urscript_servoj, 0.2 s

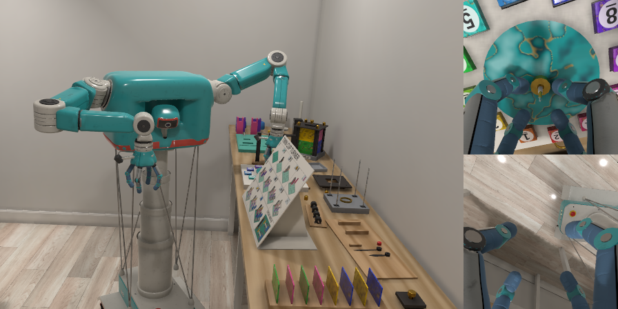R joints 71 55 -69 114 -96 87 111, 410 -197 127, 0 0 -100, -78 62 0, 67, tips 0 -40 123, 41 0 123, 0 40 123, -40 0 123. L joints 1 118 -37 134 -92 44 -144, 231 469 82, 0 -1 -100, -100 -1 0, 36, tips 0 25 123, 25 0 123, 0 -25 123, -25 0 123. Torso joints 473. Base. Camera 1729 -646 665, -82 49 -29, 49 87 6
servoj([1.2377, 0.9598, -1.2024, 1.9866, -1.6793, 1.5218, 1.9406]) # right
rq_move(120) # right
set_thumb([0.000, -0.040, 0.123]) # right
set_index([0.041, 0.000, 0.123]) # right
set_middle([0.000, 0.040, 0.123]) # right
set_ring([-0.040, 0.000, 0.123]) # right
servoj([0.0117, 2.0584, -0.6437, 2.3373, -1.6060, 0.7693, -2.5180]) # left
rq_move(181) # left
set_thumb([0.000, 0.025, 0.123]) # left
set_index([0.025, 0.000, 0.123]) # left
set_middle([0.000, -0.025, 0.123]) # left
set_ring([-0.025, 0.000, 0.123]) # left
set_torso([0.473])
set_base([0.000, 0.000, 0.0000])

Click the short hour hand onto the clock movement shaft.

set_index([0.040, 0.000, 0.123]) # right
servoj([0.0129, 2.0556, -0.6415, 2.3356, -1.6044, 0.7733, -2.5184]) # left
